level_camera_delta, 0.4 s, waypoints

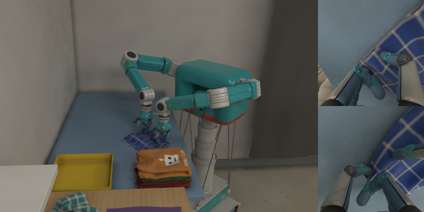R -50 758 1458, -3 100 -3, -75 -4 -66, 28, tips 0 -8 120, -17 0 79, 0 33 123, -98 0 106. L 55 761 1343, 3 100 2, -75 3 -66, 34, tips 0 32 123, -17 0 79, 0 -15 123, -98 0 106. Base. Camera 786, 2 38 92, 100 -4 0

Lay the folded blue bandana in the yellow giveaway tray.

R499493494507500493501t500500500i500500501m500500500r500500500 L504491511500500500501t500500500i500500500m500500501 B499500499
